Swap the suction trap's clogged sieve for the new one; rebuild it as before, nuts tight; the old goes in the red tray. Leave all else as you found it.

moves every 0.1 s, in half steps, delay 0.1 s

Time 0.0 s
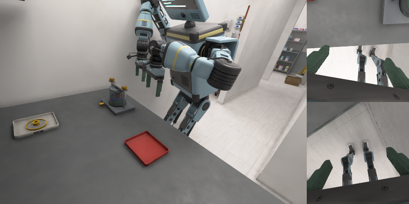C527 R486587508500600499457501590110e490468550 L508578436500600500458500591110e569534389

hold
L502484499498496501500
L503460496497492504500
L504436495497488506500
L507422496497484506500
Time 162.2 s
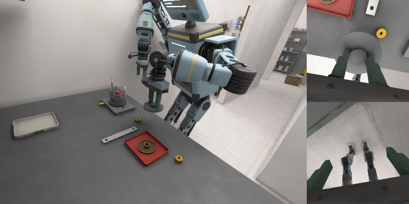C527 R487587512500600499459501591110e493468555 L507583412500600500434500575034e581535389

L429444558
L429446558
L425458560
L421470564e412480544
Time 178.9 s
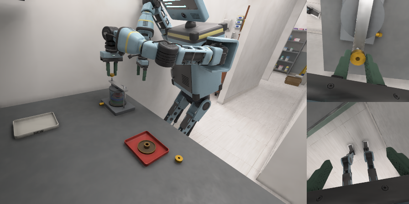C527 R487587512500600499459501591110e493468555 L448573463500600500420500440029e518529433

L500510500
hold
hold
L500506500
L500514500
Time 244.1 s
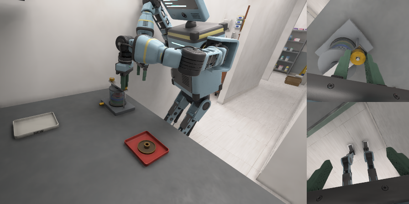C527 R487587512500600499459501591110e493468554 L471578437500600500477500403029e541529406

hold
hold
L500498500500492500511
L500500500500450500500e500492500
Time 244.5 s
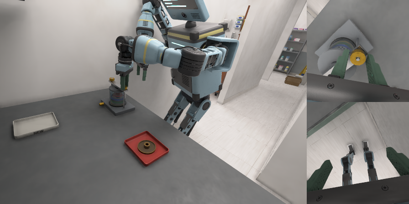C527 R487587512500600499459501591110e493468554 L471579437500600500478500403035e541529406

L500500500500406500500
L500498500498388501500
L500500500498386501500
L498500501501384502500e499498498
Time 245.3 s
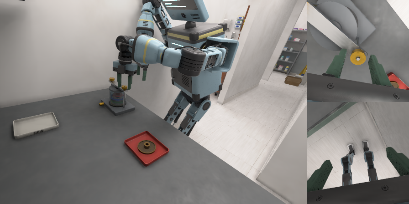C527 R487587512500600499459501591110e493468555 L470578437500600500598500479046e541529405

L500500500500384500500
L500502500500384500500e500500500
L500500500500384500500
L500500500500382500500
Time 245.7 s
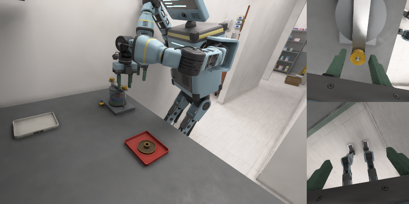C527 R487587512500600499459501591110e493468554 L470578437500600500571500570046e541529406

L500500500500384500500e500500500
L500500500498384501500
L500500500498384501500
L500500500501384502500e502500499
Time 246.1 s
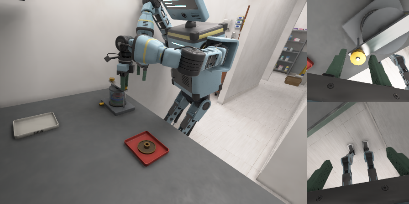C527 R487587512500600499459501591110e493468554 L470578437500600499502501600046e540529406

L500500500501388502500
L500500500500410500500
L500502500500438500460
L500500500500468500460
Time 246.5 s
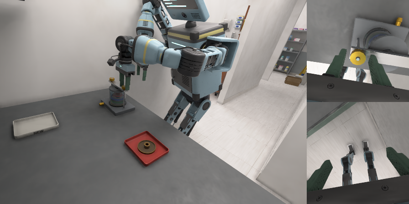C527 R487587512500600499459501591110e493468554 L470578437500600500430500572039e541530406

L500500500500490500461
hold
L500500500500508500500
L500500500500546500500e501494497
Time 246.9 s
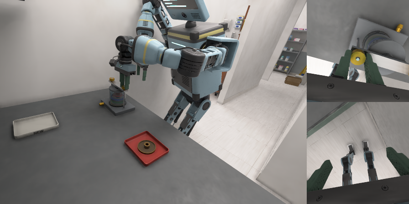C527 R487587512500600499459501591110e493468554 L470578437500600500428500569027e540530406

L500500500500588500500
L500500500500606500500
L500500500500608500500e502496499
L500500500500608500500
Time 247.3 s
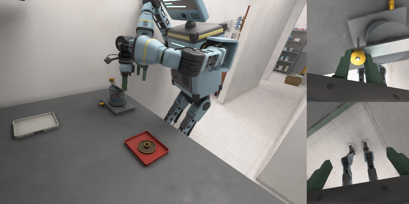C527 R487587512500600499459501591110e493468555 L470578437500600500494500600027e541529405

L500500500500608500500
L500500500499608498500
L500500500499606498500e498494501
L500500500499586498500
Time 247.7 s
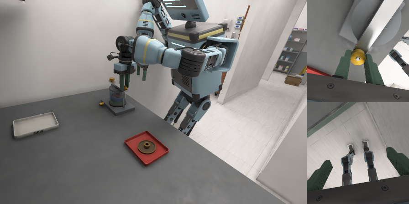C527 R487587512500600499459501591110e493468555 L470579437500600500568500573027e541529405

L500500500499564498500
L500500500499534498500
hold
hold
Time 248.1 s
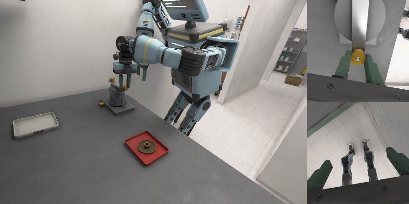C527 R487587512500600499459501591110e493468555 L470579437500600500586500550027e541529405

L500500500499540498500
L500500500499572498500
L500500500499552498500
L500500500499520498500
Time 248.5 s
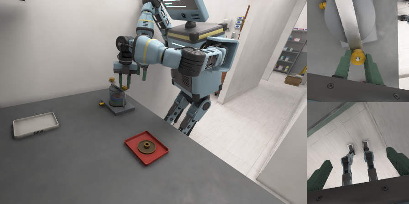C527 R487587512500600499459501591110e493468555 L470579437500600500598501521027e541529405

hold
hold
L500500500499540498500e498492501
L500500500499572498500
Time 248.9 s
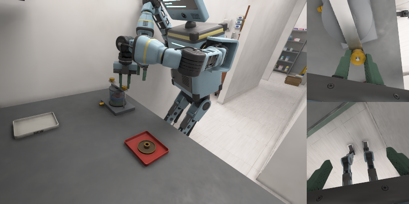C527 R487587512500600499459501591110e493468555 L470579437500600500599501513027e541529405

L500500500499552498500
hold
hold
hold
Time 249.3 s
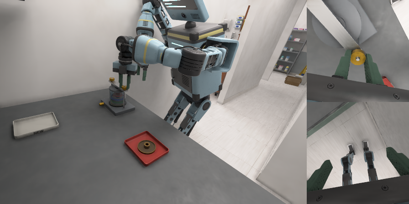C527 R487587512500600499459501591110e493468555 L470579437499600500599501483027e541529405

L500500500499550498500
L500500500501594497500
L500500500499598498500e499496503
L500500500499584498500
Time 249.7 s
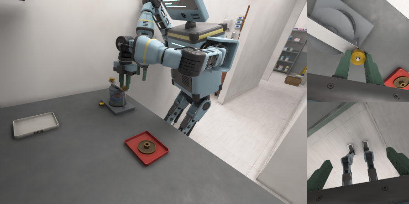C527 R487587512500600499459501591110e493468555 L470579437500600500583500444027e541529405

L500500500499552498500
hold
L500500500500506500500
hold
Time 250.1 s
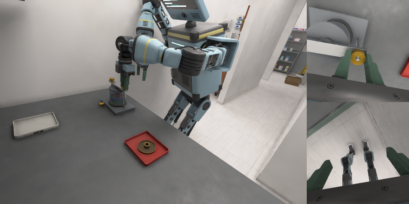C527 R487587512500600499459501591110e493468554 L470579437500600500563500422027e541529405

L500500500500504500515
hold
hold
hold
L500496500
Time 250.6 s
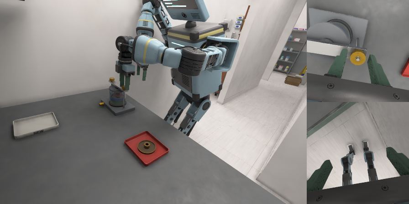C527 R487587512500600499459501591110e493468554 L470579437500600500562500421042e541529405

L498474501500498500500
L496452505500492500500
L488456515500472500500
L479474525500450500500e475480520
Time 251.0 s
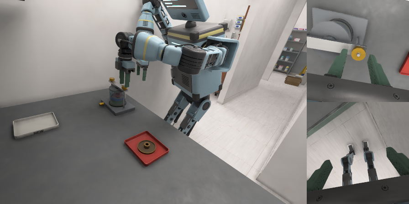C527 R487587512500600499459501591110e493468554 L470573438500600500564500423042e540526406

L475488529500430500500
L473496530500416500500
L475500529498408501500
L477504528498404501500e476496527
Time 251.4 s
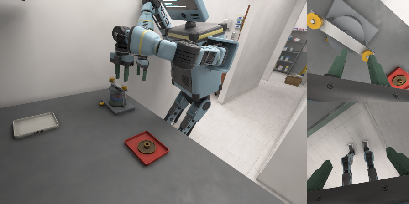C527 R487587512500600499459501591110e493468555 L465569444500600500593500463042e534524411

L477504528500402500500e477496526
L476504527501402502500e477498526
L477506526500404500500e480502526
L477502526500404500500e478500527
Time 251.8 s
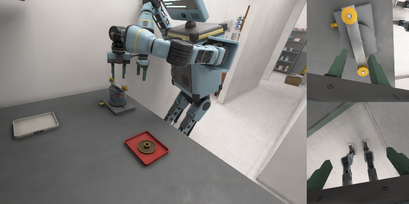C527 R487587512500600499459501591110e493468555 L460570450500600500594500535042e529524417

L477506528500402500500e479500529
L477506528501402502500
L473500530499406503500
L474506532500410500500
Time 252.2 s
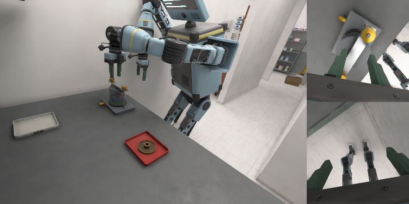C527 R487587512500600499459501591110e493468555 L454571456500600500546500589042e524524423

L474504532500424500500
L477504526500440500500e481496533
L488504515500466500500
L496500505
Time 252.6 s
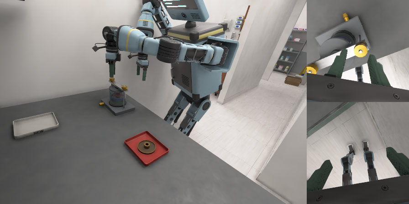C527 R487587512500600499459501591110e493468555 L449572462501600500490500599042e519524431

hold
hold
L501516502
L501530502499500503500
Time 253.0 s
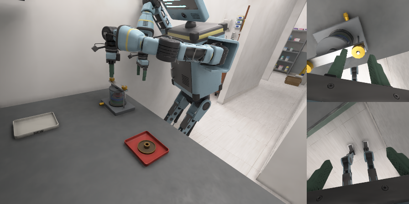C527 R487587512500600499459501591110e493468555 L448572463501600500485500599042e519524432

L500532500
L499524498500500500460
L500514500500500500460
L501504502500500500463
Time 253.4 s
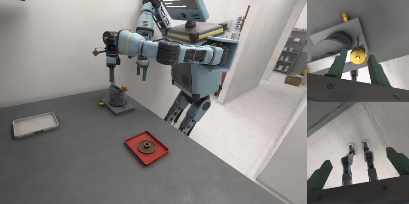C527 R487587512500600499459501591110e493468555 L448579463500600500485500599030e519527431

hold
L501500502500508500500
L501500502500546500500
L500500500499586498500
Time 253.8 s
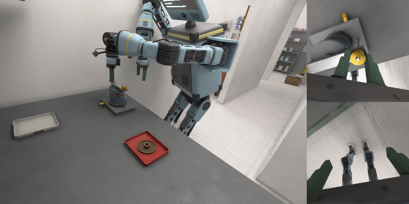C527 R487587512500600499459501591110e493468555 L448579463499600500487500599029e519527431

L498500501499596498500e499496503
L498500501499584498500
L499500503500550500500
L499500503500518500500
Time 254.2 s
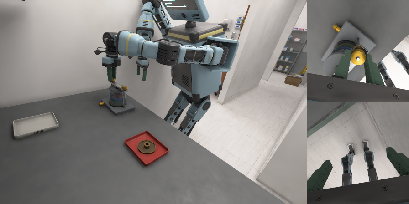C527 R488587512500600499459501591110e493468555 L448579463500600500548500588027e519527431

hold
hold
L499500503500542500500
L499500503500574500500
